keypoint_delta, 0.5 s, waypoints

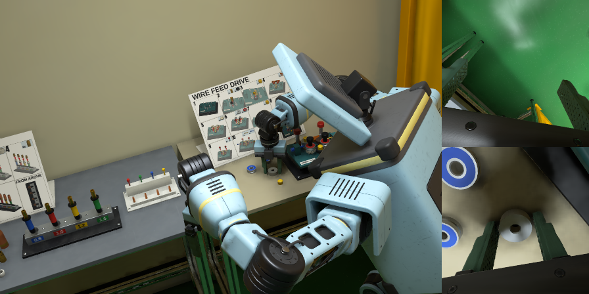R 37 1103 1492, 0 100 -1, 97 0 -24, 43. L -152 869 925, 0 100 0, -53 0 -85, 110. Base. Camera 1118, -8 54 83, 99 14 0

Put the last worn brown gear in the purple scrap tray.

R521423509499500491502500509 B500500500
